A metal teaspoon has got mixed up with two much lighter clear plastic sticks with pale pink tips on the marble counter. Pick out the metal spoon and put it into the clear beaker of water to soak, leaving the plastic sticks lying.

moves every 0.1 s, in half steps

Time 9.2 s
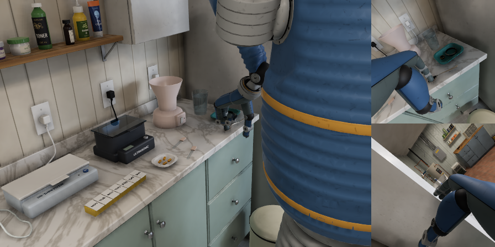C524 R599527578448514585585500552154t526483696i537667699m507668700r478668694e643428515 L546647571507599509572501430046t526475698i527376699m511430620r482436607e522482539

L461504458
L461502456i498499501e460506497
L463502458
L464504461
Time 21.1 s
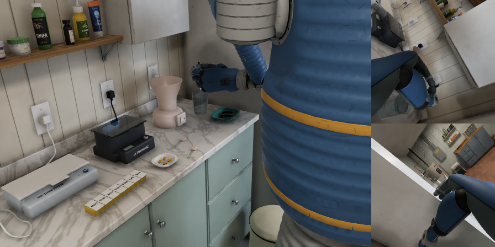C524 R599527578449514585585500552154t526483696i537667699m507668700r478668694e643428515 L512596631456495590589488543000t530438676i534415679m511430614r482435601e532514544

L501564496
L501574496
L501574496
L501570496500502498500
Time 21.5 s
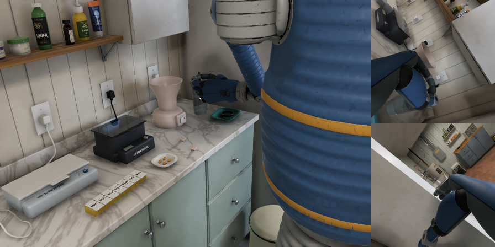C524 R599527578449514585585500552154t526483696i537667699m507668700r478668694e643428515 L512609631455494589589487544000t530438676i534415679m511430614r482435601e534526544

L501564496
L501554496
L501548496
L501538496
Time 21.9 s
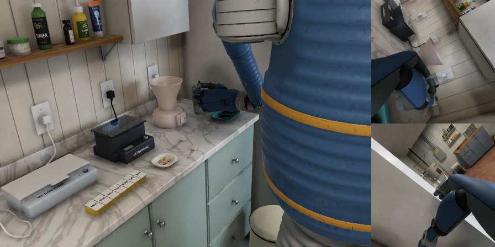C524 R599527578449514585585500552154t526483696i537667699m507668700r478668694e643428515 L512619631456493589589487543000t530438676i534415679m511430614r482435601e536536542

L503530497
L503522497
L503514497
hold
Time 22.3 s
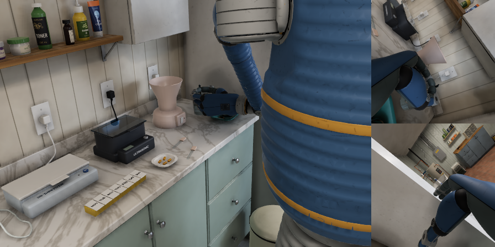C524 R599527578449514585585500552154t526483696i537667699m507668700r478668694e643428515 L512623631456494590589487543000t530438676i534415679m511430614r482435601e537541541

hold
L500496498
hold
hold
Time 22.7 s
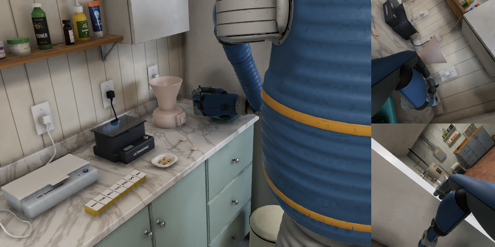C524 R599527578449514585585500552154t526483696i537667699m507668700r478668694e643428515 L512623631456494590589487543000t530438676i534415679m511430614r482435601e537541541

Lt500498500i500502499
Lt501500500i500501500
Lt500502500i500498500
Lt500503500i500497500
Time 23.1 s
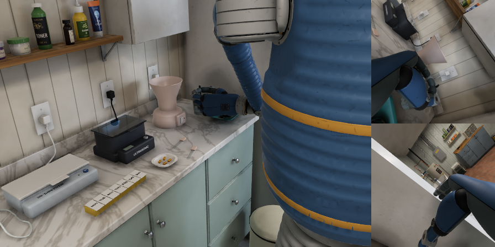C524 R599527578449514585585500552154t526483696i537667699m507668700r478668694e643428515 L512623631456494590589487543000t530439676i534414679m511430614r482435601e537541541

Lt500506500i499492500m500500501r500500501
Lt500508500i498489500m500500503r500500503
Lt500506500m500500504r500500504
hold
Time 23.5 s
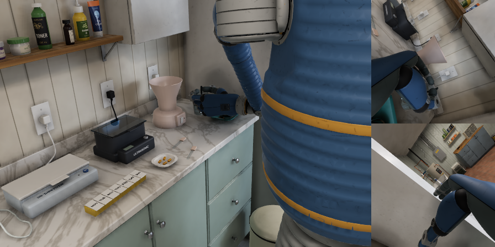C524 R599527578449514585585500552154t526483696i537667699m507668700r478668694e643428515 L512623631456494590589487543004t529446676i532404679m511430618r482435605e537541541

Lm500500502r500500502
hold
Lm500500501r500500501
Li500499500
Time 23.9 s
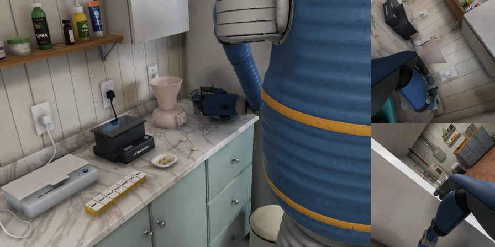C524 R599527578449514585585500552154t526483696i537667699m507668700r478668694e643428515 L512623631456494590589487543005t529447676i532403679m511430619r482435606e537541541

L500488498t500507500i499491499
L500474498t500511501i498486499
L503450497
L507426496t500506500i499495500
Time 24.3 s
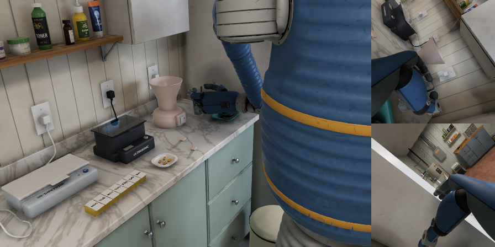C524 R599527578449514585585500552154t526483696i537667699m507668700r478668694e643428515 L512619631457494590590487542021t529457677i530390678m511430619r482435606e536538542

L528416494i500501500
L558424489
L588444484
L609460481
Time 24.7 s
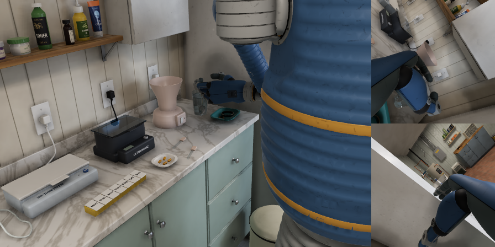C524 R599527578449514585585500552154t526483696i537667699m507668700r478668694e643429515 L519609630457496590590486542022t529458676i531391678m511430619r482435606e538526544

L611470481
L603476483
L582480485
L561484488
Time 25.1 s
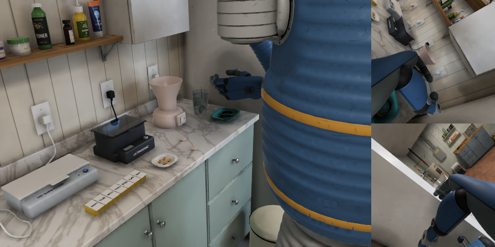C524 R599527578449514585585500552154t526483696i537667699m507668700r478668694e643429515 L538604627456495590589487543022t529459676i531392678m511430619r482435606e548527543

L535490492
L517494496
hold
hold
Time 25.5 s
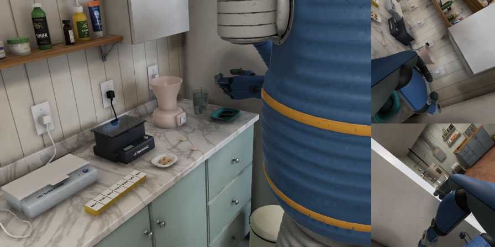C524 R599527578449514585585500552154t526483696i537667699m507668700r478668694e643428515 L542603627456495590589487543022t529459676i531392678m511430619r482435606e551527542

hold
hold
hold
hold
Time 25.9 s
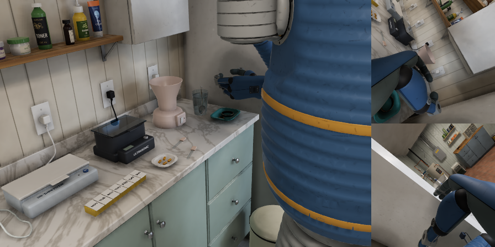C524 R599527578449514585585500552154t526483696i537667699m507668700r478668694e643428515 L542603627456494590589487543022t529459676i531392678m511430619r482435606e551527542

hold
hold
hold
hold
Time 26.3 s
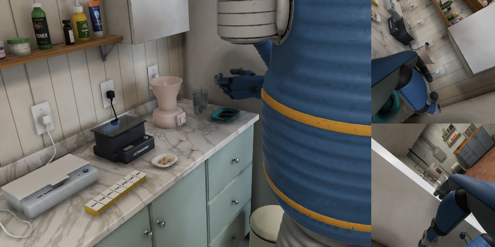C524 R599527578449514585585500552154t526483696i537667699m507668700r478668694e643428515 L542603627456494590589487543022t529459676i531392678m511430619r482435606e551527542

hold
hold
hold
hold
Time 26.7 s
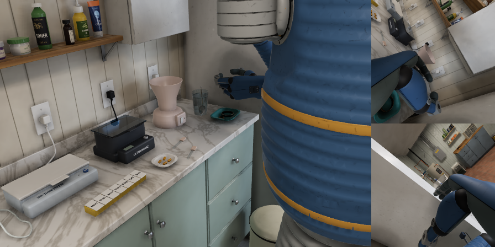C524 R599527578449514585585500552154t526483696i537667699m507668700r478668694e643428515 L542603627456494590589487543022t529459676i531392678m511430619r482435606e551527542

hold
hold
hold
hold
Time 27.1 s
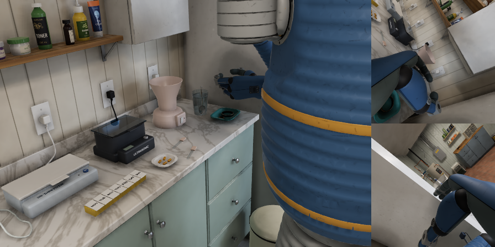C524 R599527578449514585585500552154t526483696i537667699m507668700r478668694e643428515 L542603627456494590589487543022t529459676i531392678m511430619r482435606e551527542

done
